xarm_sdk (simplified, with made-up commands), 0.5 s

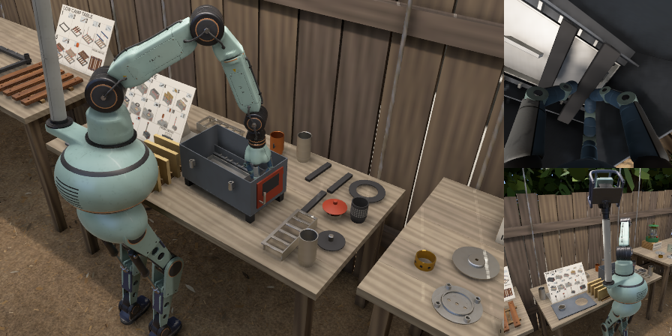R 304 -364 785, 3 -4 -100, -7 -100 3, 15, tips 0 -26 146, 5 8 142, -7 8 142. Base. Camera -903 -1252 1902, 65 49 -58, 61 -79 0
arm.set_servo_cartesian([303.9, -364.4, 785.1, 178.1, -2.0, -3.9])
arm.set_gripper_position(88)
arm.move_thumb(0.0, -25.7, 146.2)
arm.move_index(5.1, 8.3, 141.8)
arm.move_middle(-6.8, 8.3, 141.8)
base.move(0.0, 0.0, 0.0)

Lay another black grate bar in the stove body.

arm.set_servo_cartesian([303.2, -364.9, 773.0, 178.0, -2.2, -4.1])
arm.set_gripper_position(0)
arm.move_thumb(0.0, 0.2, 133.2)
arm.move_index(-1.9, -10.8, 131.8)
arm.move_middle(2.2, -7.7, 131.8)
base.move(0.1, 0.2, 0.0)
